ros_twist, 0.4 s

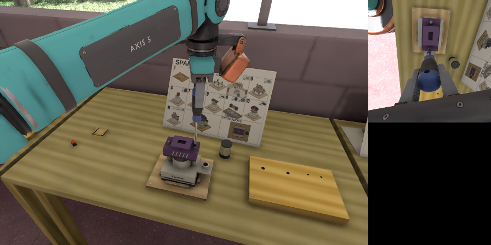R 589 -158 1152, 0 0 -100, 90 44 0, 31. Camera 138 -316 1434, 73 32 -60, 41 -91 1

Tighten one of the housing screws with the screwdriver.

twist: {linear: {x: -0.002, y: 0.002, z: 0.000}, angular: {x: 0.00, y: -0.01, z: -1.31}}
gripper: {position: 0.022}
